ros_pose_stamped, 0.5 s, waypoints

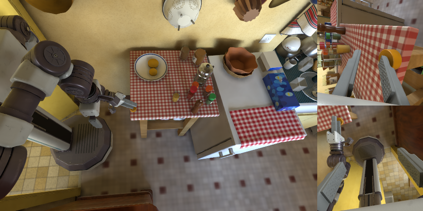R 424 -138 1239, 0 0 -100, 0 -100 0, 104. L 541 18 900, 85 -18 -49, -48 10 -87, 35. Camera 583 -387 1856, 9 39 -92, 99 -7 7
right_pose: {position: {x: 0.4237, y: -0.1384, z: 1.2388}, orientation: {x: -1.000, y: 0.000, z: 0.001, w: 0.000}}
right_gripper: {position: 0.1040}
left_pose: {position: {x: 0.5410, y: 0.0177, z: 0.9005}, orientation: {x: -0.545, y: 0.671, z: -0.391, w: 0.316}}
left_gripper: {position: 0.0349}

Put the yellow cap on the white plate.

right_pose: {position: {x: 0.4242, y: -0.1385, z: 1.2387}, orientation: {x: -1.000, y: 0.000, z: 0.001, w: 0.000}}
left_pose: {position: {x: 0.5349, y: 0.0178, z: 0.8975}, orientation: {x: -0.546, y: 0.672, z: -0.389, w: 0.315}}
left_gripper: {position: 0.0364}
